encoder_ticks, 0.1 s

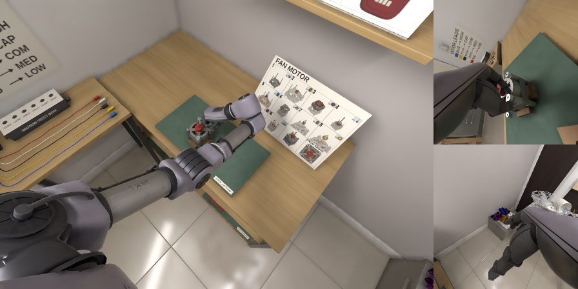R joints -3 7 135 -21 -100 67, 404 -361 247, 31 13 -94, 38 -92 0, 96, tips 15 -12 123, 26 105 124, 5 106 125, -16 106 122, -40 102 103. L joints 42 -1 37 -40 -108 96, 516 374 105, -37 4 -93, 23 -97 -13, 6, tips 15 -31 125, 22 -61 126, 5 -43 74, -11 -40 66, -27 -37 60. Torso joints 480. Base. Head 43 63. Camera 206 43 834, 33 31 -89, 68 -73 0
2014,2127,3579,1805,909,2805,96,15,-12,123,26,105,124,5,106,125,-16,106,122,-40,102,103,2524,2038,2472,1592,822,3136,6,15,-31,125,22,-61,126,5,-43,74,-11,-40,66,-27,-37,60,480,0,0,2048,2540,2766

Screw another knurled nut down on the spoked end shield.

2014,2127,3580,1806,908,2805,96,15,-12,123,26,105,124,5,106,125,-16,106,122,-40,102,103,2515,2038,2488,1585,824,3123,1,16,-35,124,22,-56,124,5,-43,74,-12,-40,66,-27,-37,60,480,0,0,2048,2540,2766
